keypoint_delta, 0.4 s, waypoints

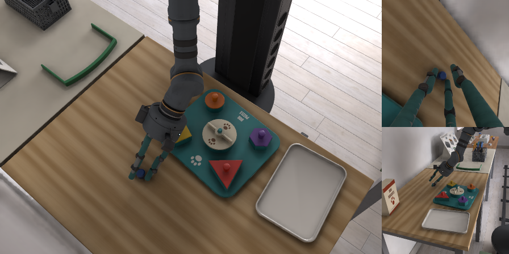R -161 967 382, -46 74 -49, -50 -67 -54, 40. Camera 996, -2 88 47, 100 2 0

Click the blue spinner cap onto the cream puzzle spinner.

R499502500482474477523527520
